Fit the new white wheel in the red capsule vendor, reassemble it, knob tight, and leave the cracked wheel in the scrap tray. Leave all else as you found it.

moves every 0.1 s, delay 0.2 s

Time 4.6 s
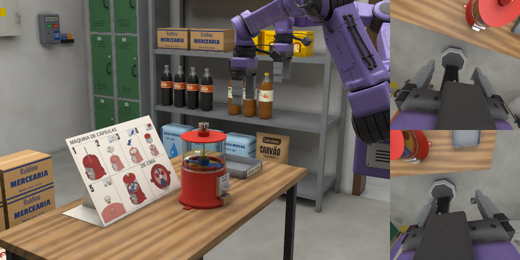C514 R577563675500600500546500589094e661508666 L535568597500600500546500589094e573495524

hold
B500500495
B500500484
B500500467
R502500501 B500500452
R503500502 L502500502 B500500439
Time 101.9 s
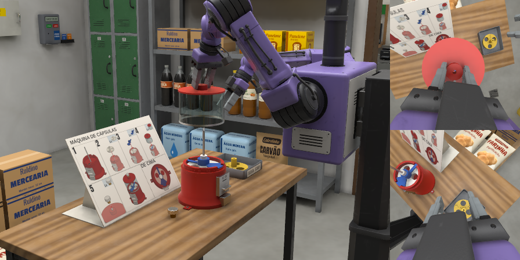C514 R526597715446582481468500595060e639547717 L505566647481592533587500550039e520500547

L500547499e493507511
L500548499e492508514
L499546499
L499538499
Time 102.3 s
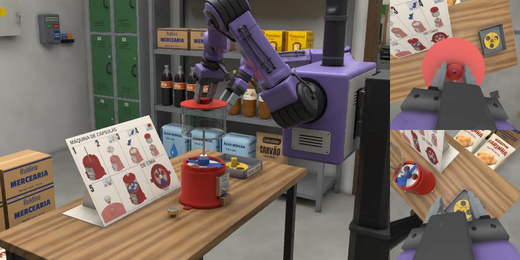C514 R526597715446582481468500595060e639547717 L505579648481592534587500550039e518501550

L499530498
L500521498
L500515498
L500509499
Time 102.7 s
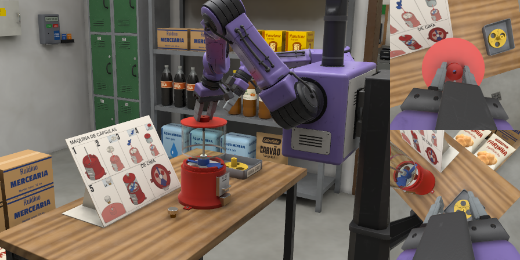C514 R526597715446582481468500595060e639547717 L505594648481592534587500550039e517503556

hold
hold
hold
hold
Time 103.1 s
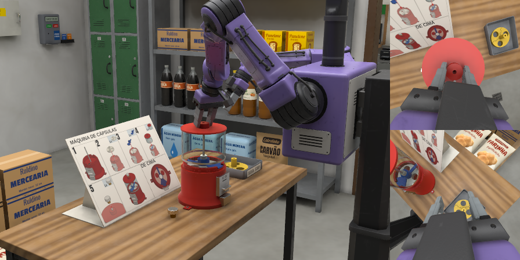C514 R526597715446582481468500595060e639547717 L505598648481592533587500550039e517504557

L501500500
L501502500
L501506499
L501509499
L501512499e498503505
L501512500e497504506
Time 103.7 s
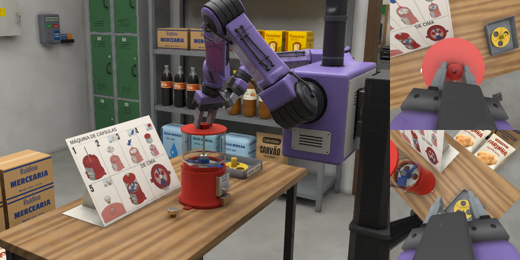C514 R526597715446582481468500595060e639547717 L505599648481592534587500550039e517504558

L500512500
L500511499
L500507499
hold
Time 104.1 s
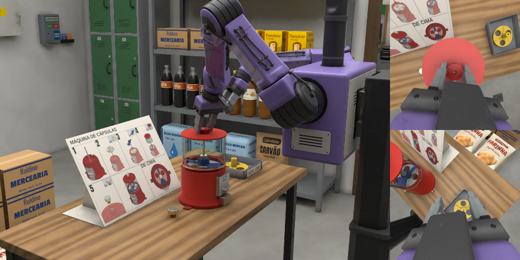C514 R526597715446582481468500595060e639547717 L505603648481592534587500550039e516505560

hold
hold
L500501500500500500522
hold
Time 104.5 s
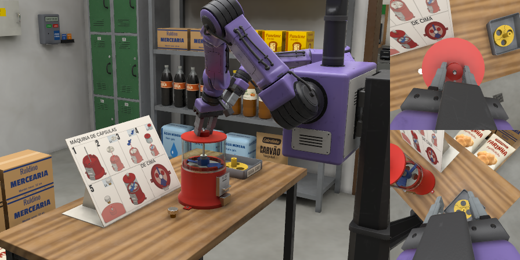C514 R526597715446582481468500595060e639547717 L505605648481592534587500550039e516505561

hold
hold
L500499500
L501494499
L501489498
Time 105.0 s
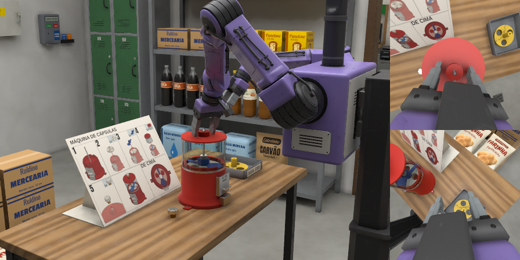C514 R526597715446582481468500595060e639547717 L505605648481592534587500550061e516505561

L502484497
L501481495500499500500
L495479487498493498500
L487479476495487497500
